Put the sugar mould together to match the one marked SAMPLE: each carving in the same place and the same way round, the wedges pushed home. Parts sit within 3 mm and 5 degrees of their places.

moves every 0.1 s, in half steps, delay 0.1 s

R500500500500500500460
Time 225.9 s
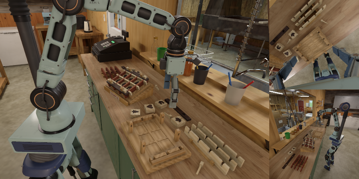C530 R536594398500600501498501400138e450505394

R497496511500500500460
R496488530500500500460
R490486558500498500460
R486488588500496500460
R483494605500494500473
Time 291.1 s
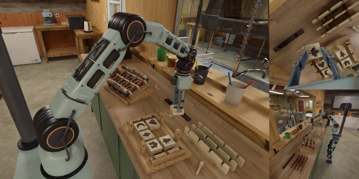C530 R557627432500600501516501401057e492524381

R472490472499432501500
R469494472499432501500
R467496470500430500500
R467500470501432501500
R469502469499432501500
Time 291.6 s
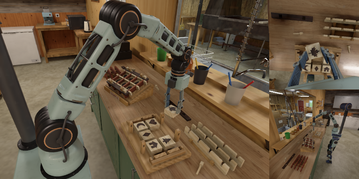C530 R548624424500600501574500432057e488517372

R469502469499432501500
R466506469500432500500
R465510468500432500500
R463516466499432501500
R463524466499434501500
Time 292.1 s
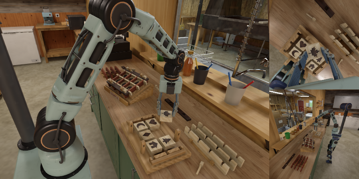C530 R539626415501600501600499491057e483511363

R470536473500440503500
R480546480501450501500
R491544492500472500500
R497534497
R500518500
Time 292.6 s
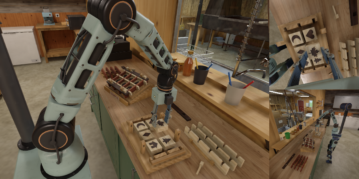C530 R532636409500600501592500539057e485511360

hold
hold
R500498500500500500500
hold
hold
hold
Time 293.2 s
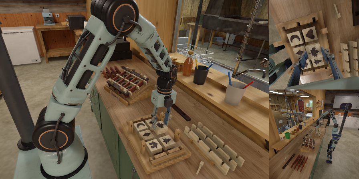C530 R533638409500600500592500540057e486512360

R499510499
R497522500
R499530501
R500532500
R500526500501498499500
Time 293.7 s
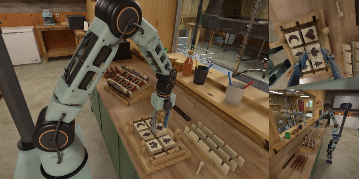C530 R532643409500600500592500539057e488514361

R500516500
R503510500
hold
hold
R501500501
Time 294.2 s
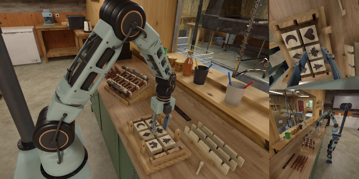C530 R533647409500600501592500540057e490515363

hold
hold
R501500501500500500510
R501500501500500500504
hold
R503500500
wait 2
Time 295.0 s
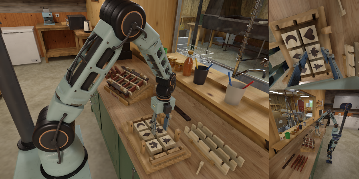C530 R533647409500600500592500540057e491516363

R500500500
hold
hold
R500484500
R504464499500500500470
R518444493
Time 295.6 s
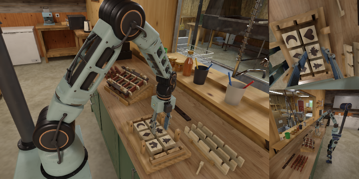C530 R533643409500600501592499540061e489514362

R537436486
R559446477
R576464472
R588480466
R590490463
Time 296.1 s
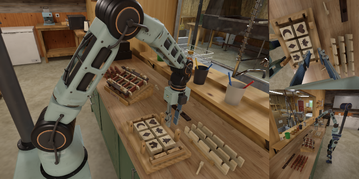C530 R548631403500600501592500540032e489513357

R593496463
R593502463
R590510466
R586518467
R576530469
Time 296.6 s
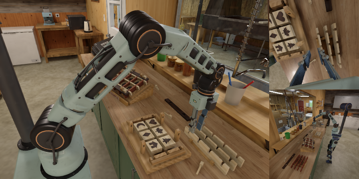C530 R573631393499600501592500540032e503523354

R559540477500502497500
R531540489
R510530499
R500516500
hold
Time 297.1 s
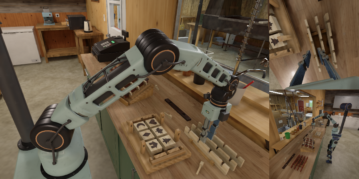C530 R584640389500600501592500539032e512534354

hold
hold
R499512501
R499524501
R500538500
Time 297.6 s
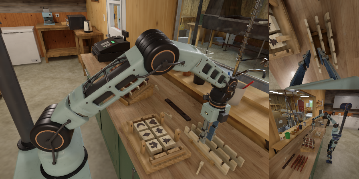C530 R583642389500600501592499539032e512534354

R500544500
R500536500
R500524500
R499512499
hold
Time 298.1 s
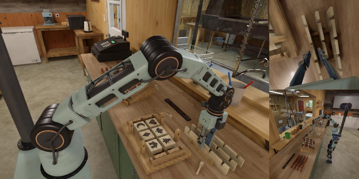C530 R583651389500600501592500539032e515538355

hold
R500498500500500500468
hold
R501500501
hold
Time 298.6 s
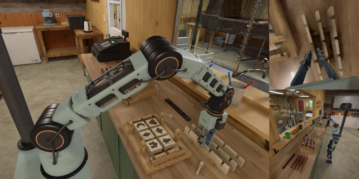C530 R583651389500600501592499539017e515538354

hold
hold
hold
hold
R500482500
R499462501
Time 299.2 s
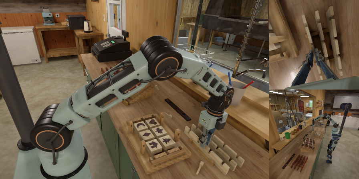C530 R583651389500600501592500539009e515538355

R493434501
R486414503
R466408509
R445418516
R424442520
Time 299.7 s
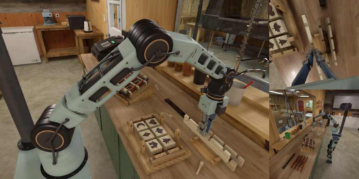C530 R578631391501600501592499539009e507528353

R410464523
R402484527
R398494529
R398500529
R400500527
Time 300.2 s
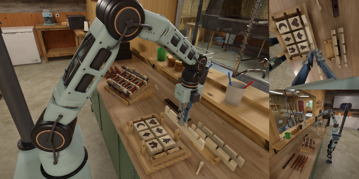C530 R552624398501600501592499539009e490513354

R400504527
R402514527
R417532521
R439546516
R467544507
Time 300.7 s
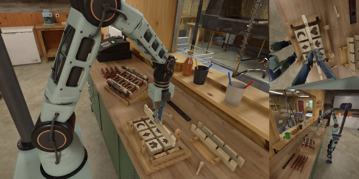C530 R527629405501600500592499539009e476506356

R489534503
R499518501
hold
R500500500
hold
hold
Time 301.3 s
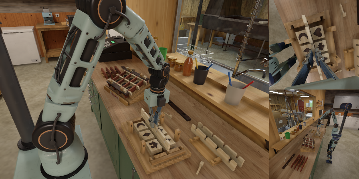C530 R524635405500600501592500539009e479508357

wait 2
R500508500501498499500
R499516501
R499518501501500499500
R500516500503500500500
R501514499504500501500
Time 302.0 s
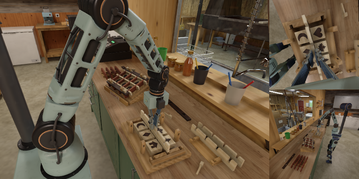C530 R524639406501600502592498540009e480508358

R500512497504500501500
R500506497503500500500
hold
hold
hold
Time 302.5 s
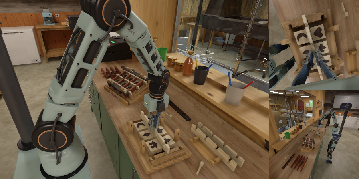C530 R524641405501600504592498540009e481509357

R501502499
R501504496
R501508496
R500514500
R499518501496500499500
R500518503494500497500
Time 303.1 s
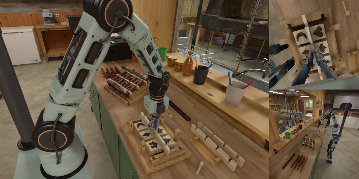C530 R524643405501600504592498540009e482510358

R500512503496500499500
hold
hold
R500500500499500499513
hold
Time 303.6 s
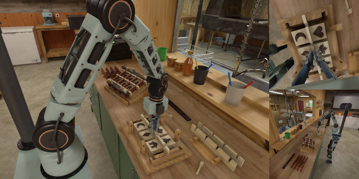C530 R524645405501600501592498540009e484511360

hold
hold
hold
hold
R500484500
R503466500500500500510
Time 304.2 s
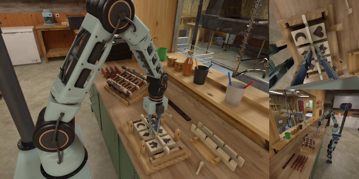C530 R524644405502600500592498540022e483510360

R518450499
R541444496
R568454494
R590470494
R600484493
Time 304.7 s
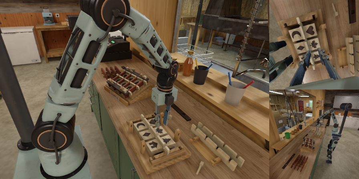C530 R535632404502600501592498540032e481509357

R603492490
R600498490500500500500
R602500491
R603500493500500500500
R602500491
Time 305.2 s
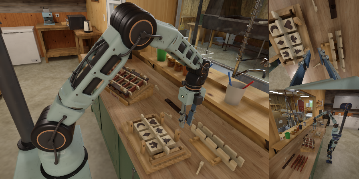C530 R567630402500600500592500540032e501522358

R602504491
R602506491
R600510493
R599514494
R588528494
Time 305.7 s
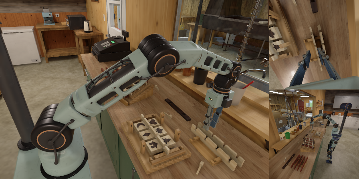C530 R594632399500600501592500540032e517543361

R571540494
R541540498
R516530501
R501516501
hold
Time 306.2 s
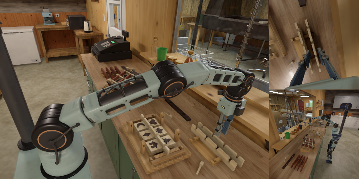C530 R604640398500600501592500540032e524558364

R500500500500502500500
R500500500
hold
hold
R500510500
R500524500
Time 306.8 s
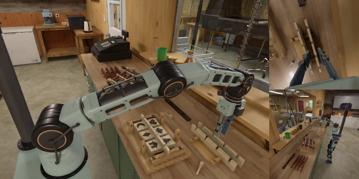C530 R604641398500600501592500539032e524558364

R501538499
R501542499
R500536500
R500522500
R500510500
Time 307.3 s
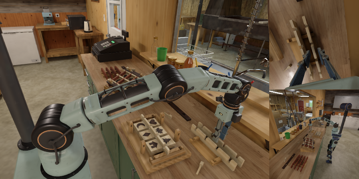C530 R604650398500600501592500539032e525562364

hold
hold
R500500500500500500468
hold
hold
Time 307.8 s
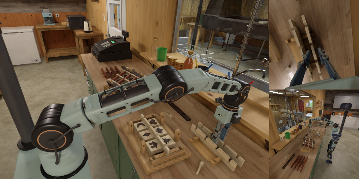C530 R604651398500600501592500539030e525562364

hold
hold
hold
hold
hold
R500480500
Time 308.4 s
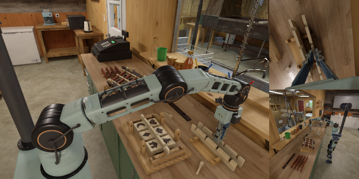C530 R604651398500600501592500539009e525562364

R499458501
R496428501
R493408501
R483396503
R469400506
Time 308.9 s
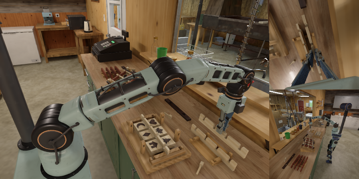C530 R603634398501600501592499539009e523555364

R443422511
R419448519
R402474521
R395490523e441422480
R393498523
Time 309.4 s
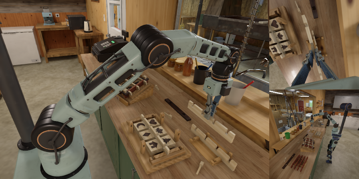C530 R583619403501600500592499539009e510532361

R393500523500498503500
R393500523
R394502524
R397510524
R404524523
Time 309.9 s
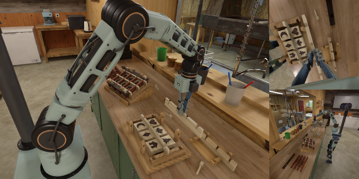C530 R554619409501600501592499540009e492516358

R431552516
R458572509
R483564503
R496542501
R500518500
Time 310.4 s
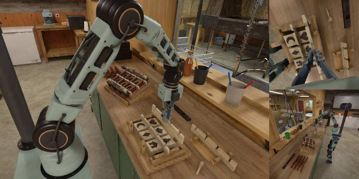C530 R540634413500600500592500540009e489514361

hold
R501500499
hold
hold
hold
hold
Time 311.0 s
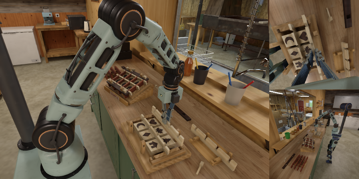C530 R540635412500600500592500540009e490515361

R500508503501500499500
R501516504501500496500
R500518503
R500514500
R499510499501500501500
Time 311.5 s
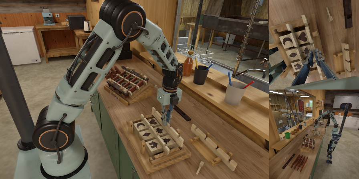C530 R540639413502600501592498540009e491515362

R499504499
R500504497504500501500
R500508497504500501500
R500506497504500501500
hold
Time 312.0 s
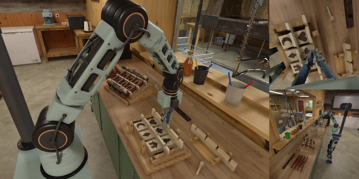C530 R540641412501600504592498540009e492516361

R500498500500500500500
hold
R500500500
R500502497
R501504496
R503510497
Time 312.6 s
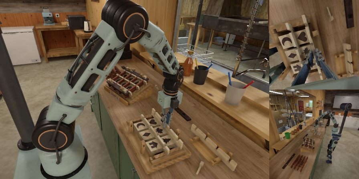C530 R540641412500600504592498540009e492516361

R500514500
R499518501496500499500
R499518501494500497500
R500510503
R499502501499500499500
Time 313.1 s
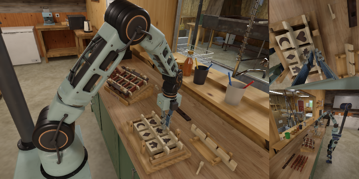C530 R540645412501600502592498540009e494518363

R500500500
hold
R500500500500500500513
hold
hold
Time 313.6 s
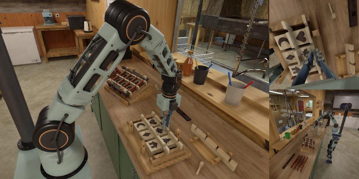C530 R540645412502600501592498540011e494518363

hold
hold
hold
R500484500
R504466499500500500510
R518448493
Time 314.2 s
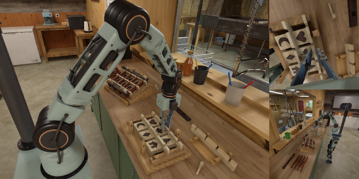C530 R540644412502600501592498540022e493517363

R535444487499500501500
R564454479
R585468471
R595484467
R595494467
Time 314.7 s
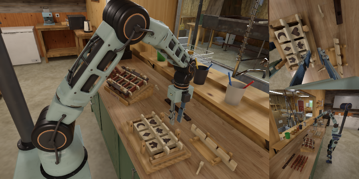C530 R553631408501600501592499540032e494517359

R596500466500500500500
R596504466
R596508466500502500500
R593514469
R582530472
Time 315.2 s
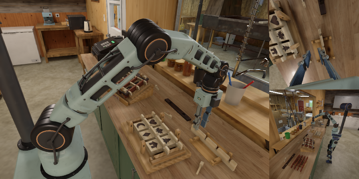C530 R580631398500600501592500539032e509530357

R565542477
R537540489
R513532499
R500516503
R499506501
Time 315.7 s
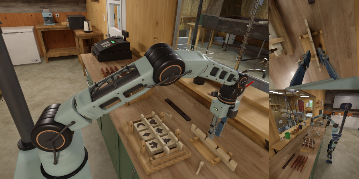C530 R594640393500600501592500539032e518543357

hold
hold
R500510500
R500524500
R500538500
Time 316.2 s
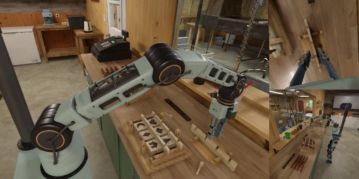C530 R594641393501600501592499539032e518544357

R499542501
R500534500
R499524499
R499512499
hold
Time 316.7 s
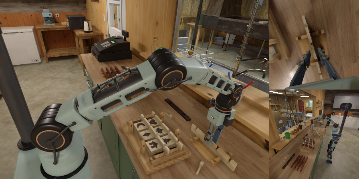C530 R594651393500600501592499539032e520547358

hold
R500500500500500500468
hold
hold
hold
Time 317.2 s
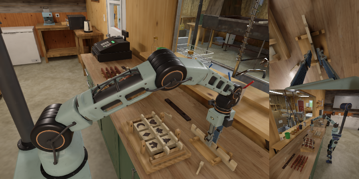C530 R594651393500600501592499539017e520547358

hold
hold
hold
hold
R500482500
R500460500
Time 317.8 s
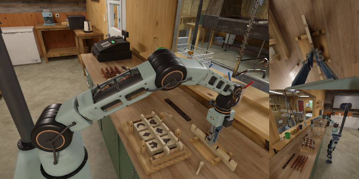C530 R594651393500600501592499539009e520547358

R493434501
R479418501
R458416503
R435426503
R417444504
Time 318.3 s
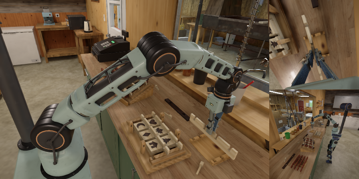C530 R587632394501600501592498539009e513536356

R405460504
R401478506
R398488506
R395494506
R395498506
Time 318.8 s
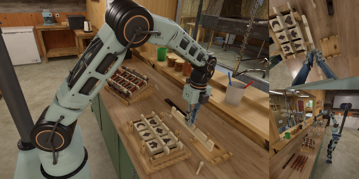C530 R560624395502600501592498539009e495517353

R395500506500498503500
R395500506
R395502506
R397504505
R397508505
